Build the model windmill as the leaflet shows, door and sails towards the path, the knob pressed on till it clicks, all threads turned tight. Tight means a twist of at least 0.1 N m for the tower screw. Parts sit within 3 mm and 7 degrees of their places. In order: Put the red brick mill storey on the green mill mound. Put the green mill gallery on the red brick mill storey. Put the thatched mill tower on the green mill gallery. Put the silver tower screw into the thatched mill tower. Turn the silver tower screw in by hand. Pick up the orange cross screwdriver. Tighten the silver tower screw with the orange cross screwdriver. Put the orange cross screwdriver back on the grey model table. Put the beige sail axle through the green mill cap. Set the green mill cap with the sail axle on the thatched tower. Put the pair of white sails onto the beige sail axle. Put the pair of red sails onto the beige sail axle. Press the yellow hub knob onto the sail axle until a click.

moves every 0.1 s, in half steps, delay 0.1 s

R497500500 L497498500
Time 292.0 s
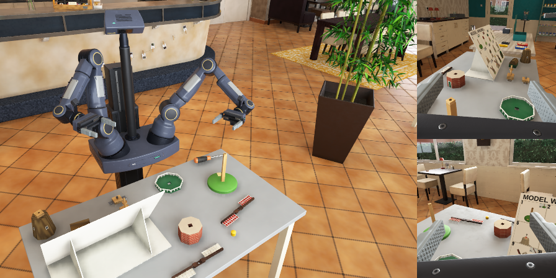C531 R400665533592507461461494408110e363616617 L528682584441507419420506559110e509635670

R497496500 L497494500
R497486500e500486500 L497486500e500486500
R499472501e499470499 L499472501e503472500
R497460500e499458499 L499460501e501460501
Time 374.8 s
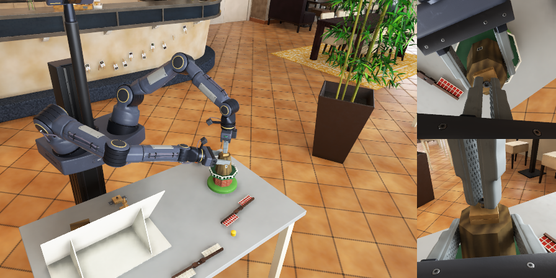C531 R535713558593526526527500404062e417674503 L532702556500600500528500596009e475610601

L497498497500612500500
L497498497500610500500e514518520
L496498499500610500500
L496498499499614499500
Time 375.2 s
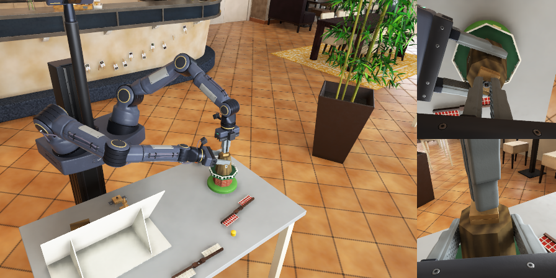C531 R535713558593526526527500404062e417674503 L532702556500600501590500544009e478613605

L496498499499612499500
L496498499500612500500
L496498499500612500500
L496498499500614500500
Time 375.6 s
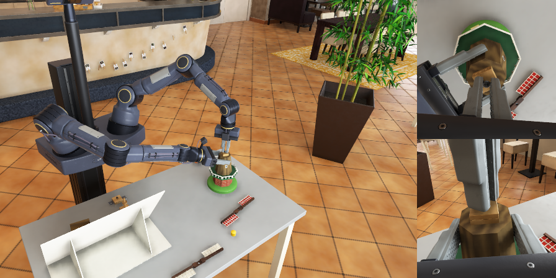C531 R535713558593526526527500404062e417674503 L532703556500600501593500464009e480615609

L496498499500612500500e512522517
L496498499500612500500
L496498499500612500500
L496498499500614500500
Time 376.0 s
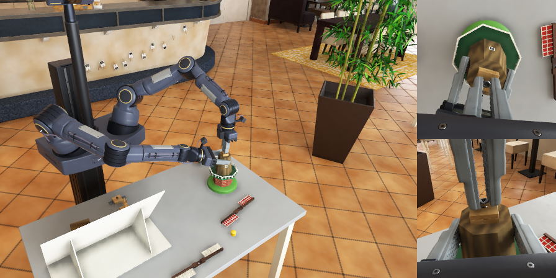C531 R535713558593526526527500404062e417674503 L532703556500600501536501407009e482619612

L496498499500606500500
L496498499499566501500
hold
L496498499500504500500
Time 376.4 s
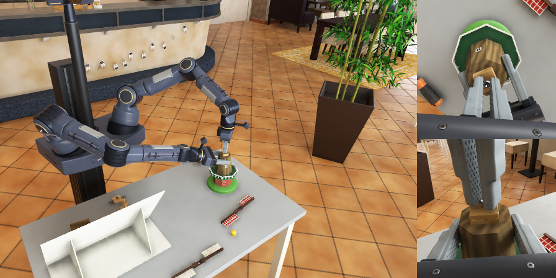C531 R535713558593526526527500404062e417674503 L532703557500600500476500403009e483621614

hold
hold
L496498499500498500510
hold
hold
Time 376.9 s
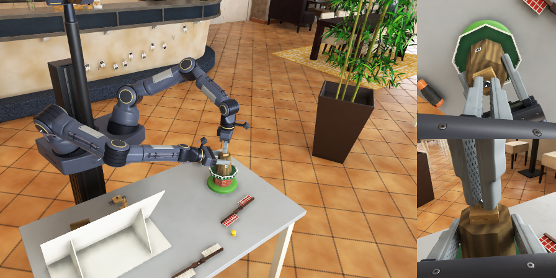C531 R535713558593526526527500404062e417674503 L532703557500600501476501403009e483621614

hold
L497498500500492500500
L497498500500454500500
L497496500500412500500e497494492
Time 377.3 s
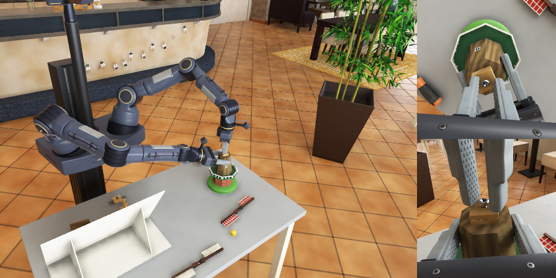C531 R535713558593526526527500404062e417674503 L531703556500600501483500402019e483621614

L497496500500394500500
L499498501500390500500
L499498499500388500500
L497498500500386500500
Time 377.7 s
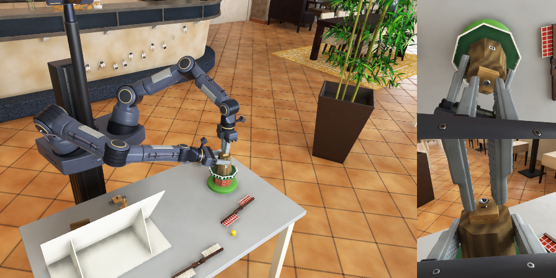C531 R535713558593526526527500404062e417674503 L531703556500600500557501418019e482619612

L497498500500388500500
L497498500500388500500
L499498499500388500500e496494484
L497498500500390500500
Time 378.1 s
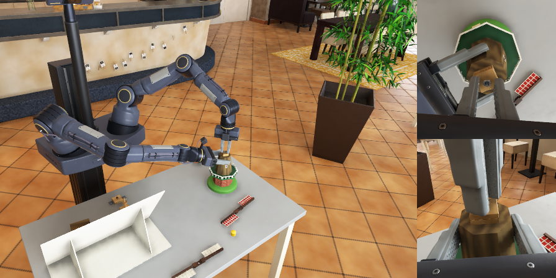C531 R535713558593526526527500404062e417674503 L531703556500600500599500488019e480615608

L497498500500390500500
L497496500500388500500
L497496500500386500500
L499498501500388500500
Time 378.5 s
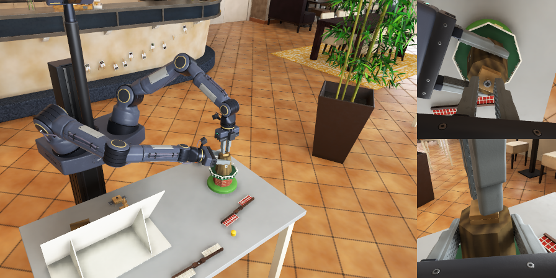C531 R535713558593526526527500404062e417674503 L532703556500600500576500565019e478613605

L499498501500390500500
L497498500500388500500e496498482
L497498500500390500500
L499498501500388500500
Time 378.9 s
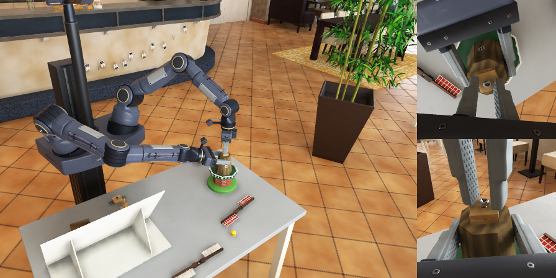C531 R535713558593526526527500404062e417674503 L532703556500600501503499600019e476611601

L497498500500388500500
L496498501500390500500
L496498501500390500500
L497498500500388500500
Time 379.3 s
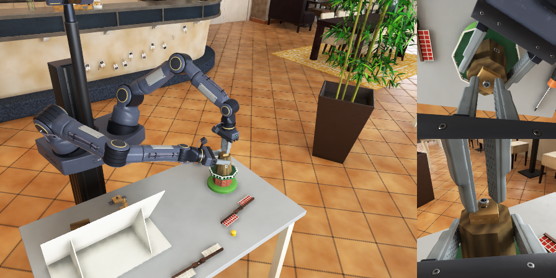C531 R535713558593526526527500404062e417674503 L532703557500600501428499569019e473609596

L496498499500390500500
L497498500500386500500
L496498501500388500500e493498479
L496498501500398500500
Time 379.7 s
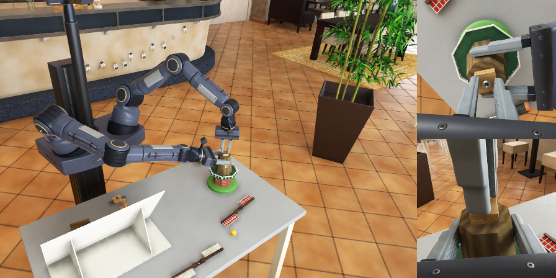C531 R535713558593526526527500404062e417674503 L532703556499600500400499493019e471608591

L496498499500434500500
hold
L497498500
L497498500501500499500
